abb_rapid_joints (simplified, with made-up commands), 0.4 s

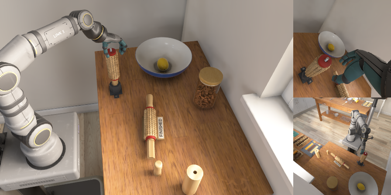R joints -45 -8 1 105 -21 52 38, 372 266 269, 0 0 -100, 96 29 0, 44, tips 13 12 105, 20 68 106, 6 68 105. Torso joints 574. Base. Camera 352 -532 924, 12 64 -76, 98 -18 1
MoveAbsJ [-44.7,-8.3,1.0,104.8,-21.2,52.1,37.6], v10, fine, tool0;
g_MoveTo 43.8;
Set_thumb [12.8,11.7,104.6];
Set_index [20.2,68.0,105.5];
Set_middle [5.6,68.2,105.2];
Set_torso [573.7];
Set_base [0.0,0.0,0.0];

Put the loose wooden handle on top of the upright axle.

MoveAbsJ [-44.6,-17.8,-15.3,118.4,-16.8,43.5,20.5], v300, fine, tool0;
g_MoveTo 43.9;
Set_thumb [12.9,11.2,104.6];
Set_index [20.3,67.5,105.5];
Set_base [0.0,0.1,0.0];
